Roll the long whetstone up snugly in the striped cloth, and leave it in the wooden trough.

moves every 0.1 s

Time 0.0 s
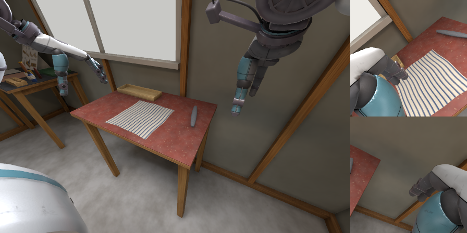C536 R549542326500600500559500581119t521486652i530630654m506630655e628496237 L416545363500600501440501420119t521514652i530370654m506370654e339569288

hold
hold
B499503500
B499506500
B498509499
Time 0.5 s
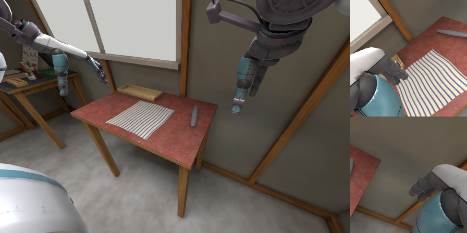C536 R549542326500600500559500581119t521486652i530630654m506630655e628496237 L416545363500600501440501420119t521514652i530370654m506370654e339569288

B498511499
B497514499
B497517499
B496519499
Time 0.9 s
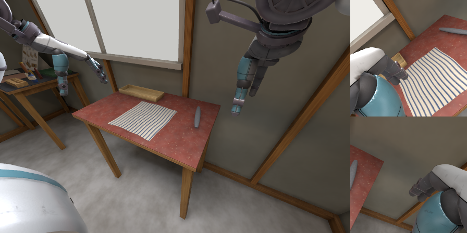C536 R549542326500600500559500581119t521486652i530630654m506630655e628496237 L416545363500600501440501420119t521514652i530370654m506370654e339569288

B496522499
B495524499
B494527499
B494529498
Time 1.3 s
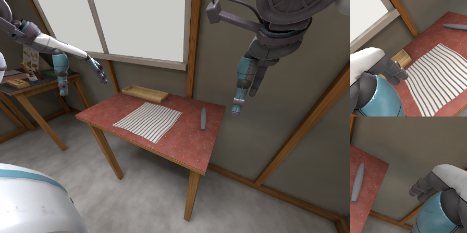C536 R549542326500600500559500581119t521486652i530630654m506630655e628496237 L416545363500600501440501420119t521514652i530370654m506370654e339569288

B494531498
B494533498
B493534498
B493536498
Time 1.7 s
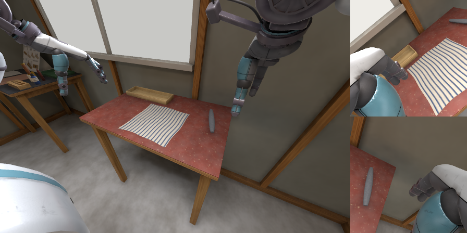C536 R549542326500600500559500581119t521486652i530630654m506630655e629496237 L416545363500600501440501420119t521514652i530370654m506370654e340569287

B492538498
B492539498
B492540498
B492541498
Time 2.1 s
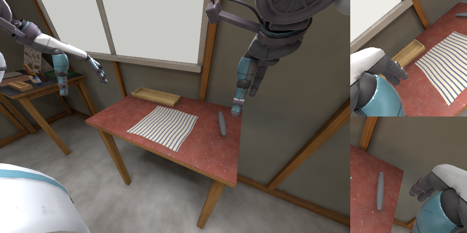C536 R549542326500600500559500581119t521486652i530630654m506630655e630496236 L416545363500600501440501420119t521514652i530370654m506370654e341569287

B491542497
B491542497
B491542498
B492543498
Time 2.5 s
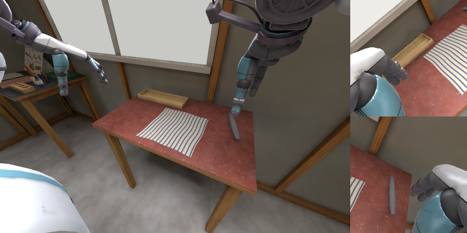C536 R549542326500600500559500581119t521486652i530630654m506630655e630496236 L416545363500600501440501420119t521514652i530370654m506370654e341569287

B492543498
B492543497
B491542498
B491541497
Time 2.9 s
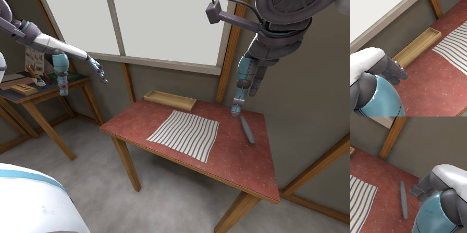C536 R549542326500600500559500581119t521486652i530630654m506630655e628496237 L416545363500600501440501420119t521514652i530370654m506370654e339569287

B492540498
B492539498
B492538498
B493537498
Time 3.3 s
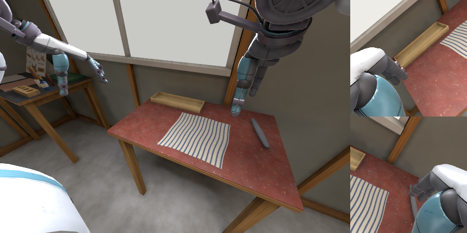C536 R549542326500600500559500581119t521486652i530630654m506630655e630496236 L416545363500600501440501420119t521514652i530370654m506370654e341569286

B493536498
B493534498
B493532498
B494529498
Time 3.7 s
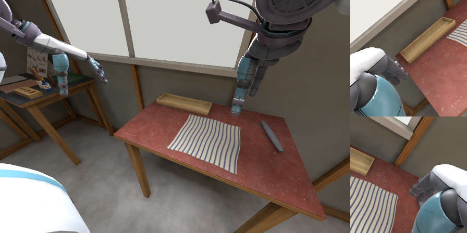C536 R549542326500600500559500581119t521486652i530630654m506630655e628496237 L416545363501600501440501420119t521514652i530370654m506370654e339569287

B495527498
B495525499
B495523499
B496521499
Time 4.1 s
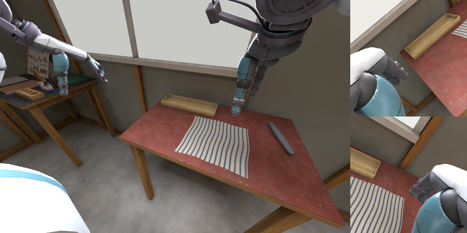C536 R549542326500600500559500581119t521486652i530630654m506630655e629496237 L416545363500600501440501420119t521514652i530370654m506370654e340569287

B497518499
B497515499
B497512499
B498510499
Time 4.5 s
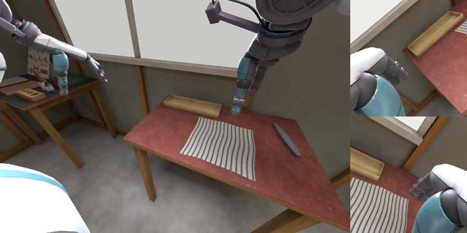C536 R549542326500600500559500581119t521486652i530630654m506630655e628496237 L416545363501600500440501420119t521514652i530370654m506370654e339569287

B499507500
B499504500
hold
hold
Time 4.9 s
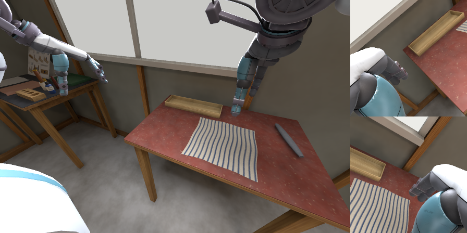C536 R549542326500600500559500581119t521486652i530630654m506630655e628496237 L416545363501600500440501420119t521514652i530370654m506370654e339569287

hold
hold
hold
hold
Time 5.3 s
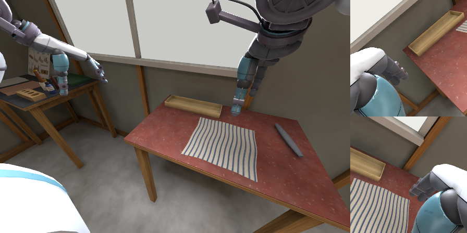C536 R549542326500600500559500581119t521486652i530630654m506630655e628496237 L416545363500600501440501420119t521514652i530370654m506370654e339569287

Li499500500m500504500
Li497500500m500529496
Li494500499m501561476
Li493500499m502563452
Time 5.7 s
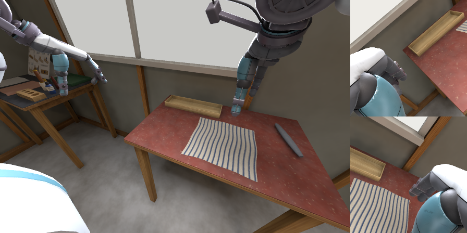C536 R549542326500600500559500581119t521486652i530630654m506630655e628496237 L416545363500600501440501420099t521514652i525371653m506418641e339569288

Lm502541448
Lm502516468
hold
Lm500502493
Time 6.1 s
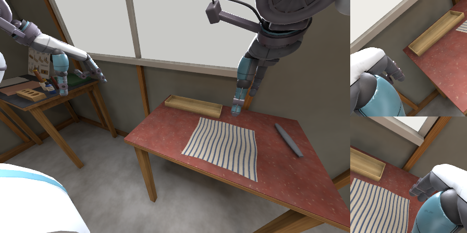C536 R549542326500600500559500581119t521486652i530630654m506630655e628496237 L416545363500600501440501420085t521514652i522371653m509445598e339569288

hold
Lm500500496
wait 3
Ri499500500m500495500
Ri496500500m500471496
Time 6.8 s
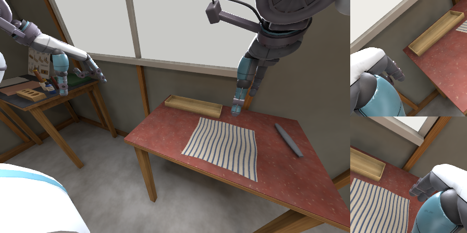C536 R549542326500600500559500581119t521486652i530630654m506629654e628496237 L416545363500600501440501420085t521514652i522371653m508445593e339569288

Ri494500499m501438475
Ri493500499m502437452
Rm502460448
Rm502485468
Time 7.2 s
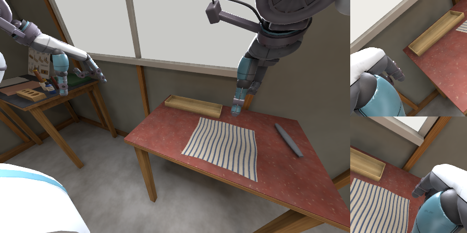C536 R549542326500600500559500581090t521486652i523629653m507562618e628496237 L416545363500600501440501420085t521514652i522371653m508445593e339569288

Rm501496489
Rm501498493
Rm500499495
hold
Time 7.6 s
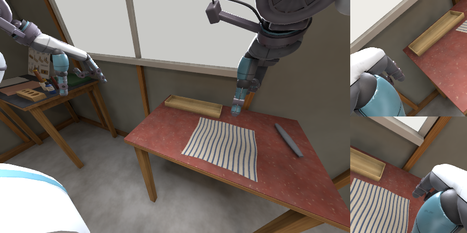C536 R549542326500600500559500581086t521486652i522629653m509555594e628496237 L416545363500600501440501420085t521514652i522371653m508445593e339569288

hold
hold
R504502501500498500500t500501500i500492502 L505502501500501500500t500499500i500508502
R509504503500494500500t500505501i500488502 L510504503t500495501i500512502
R516508505500490500500t500508501i500486501 L517507505500502500500t500492501i500514501
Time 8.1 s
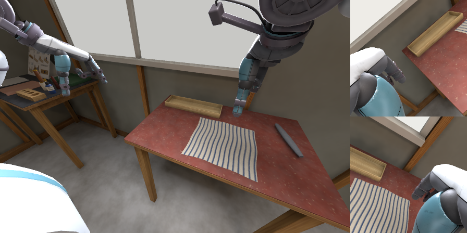C536 R551543327500600500556500583080t522488652i522622654m508554593e630498236 L418546363500600501440501420080t522512652i522378654m508445593e339569288

R522510507500487500500t500510501i500488500 L522509507500503500500t500490501i500512500
R527514508500484501500t500510500i500490500 L526511509500504500500t500490500i500510500
R530515509500482501500t500510500i500490500 L529513510500505500500t500490500i500510500
R532516510501481500500t500510500i500494500e522528472 L533515510500506500500t500490500i500510500
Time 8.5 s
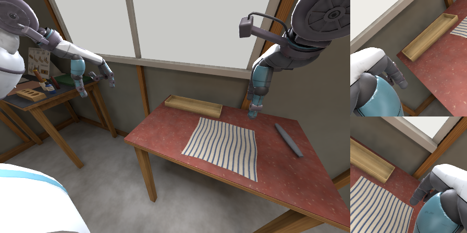C536 R561548330500600499537500593060t522501653i522607654m508554593e637508228 L428550366500600500435500424060t522499653i522393654m508445593e340566292

R533516510501480500500t500511500i500494500e519525472 L536516511500506500500t500489500i500511500
R533516510500480501500t500511500i500494500 L538516512500505499500t500489500i500511500
R532516510500480501500t500503500i500496500 L538516513501505499500t500489500i500505500
R532516510501480501500t500514500i501484499m500500497 L538516513501506499500t500489500i500504500
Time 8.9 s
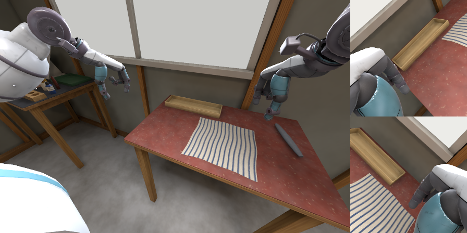C536 R574554334500600500510500600045t522512653i522600654m508554593e643518218 L443557371500600500430500429040t522486653i522405654m508445593e342560299

R532517510501481500500t500501500i500499500m500500499 L538517512500506500500t500498500i500503500
R532516510500481500500i500501500 L538517512500506500500t500489499i501515498m500500497
R532516510500480500500t500498500i499507501m500500502e505520492 L538516512500506499500t499500500i500501500m500501500
R532516510500480501500m500500501e504517493 L538516513501506499500t500497500m500500501
